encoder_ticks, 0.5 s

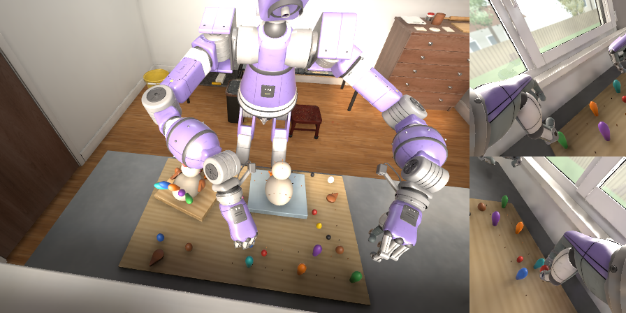R joints 99 27 -83 81 59 -53 27, 620 -25 105, 1 0 -100, 84 54 1, 4, tips 15 31 124, 16 57 126, 7 44 66, -10 41 58. L joints 64 56 -35 87 82 -37 -9, 628 279 158, 31 -32 -90, -87 29 -40, 26, tips 17 -18 106, 16 -75 108, 6 -43 74, -10 -40 66. Torso joints 436. Base. Camera 911 -11 728, -69 -10 -72, -14 99 0
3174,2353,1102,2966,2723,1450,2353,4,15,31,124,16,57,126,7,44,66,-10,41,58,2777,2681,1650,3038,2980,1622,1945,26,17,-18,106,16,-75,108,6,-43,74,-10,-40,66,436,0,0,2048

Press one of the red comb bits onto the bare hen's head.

3224,2425,1107,3230,2820,1397,2267,0,16,46,119,19,41,120,7,45,63,-10,43,56,2778,2682,1650,3040,2979,1621,1947,26,16,-18,107,16,-76,108,6,-43,74,-10,-40,65,436,0,0,2048
